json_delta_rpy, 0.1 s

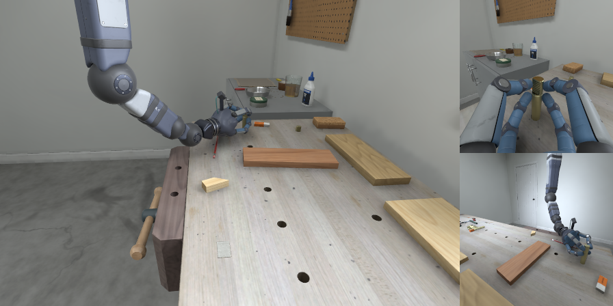R 292 288 65, 72 70 -2, 51 -54 -67, 25, tips 0 -20 145, 20 6 145, 3 21 145, -18 -4 145. Base. Camera 185 -559 366, 6 88 -47, 100 -6 2

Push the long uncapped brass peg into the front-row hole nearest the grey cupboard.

{"arm": {"grip": 0.24, "thumb": {"thumb_x": 0.0, "thumb_y": -4.3, "thumb_z": 0.0}, "index": {"index_x": 4.2, "index_y": -1.1, "index_z": 0.1}, "middle": {"middle_x": -1.0, "middle_y": 4.6, "middle_z": 0.1}, "ring": {"ring_x": -5.3, "ring_y": 1.1, "ring_z": 0.0}}}
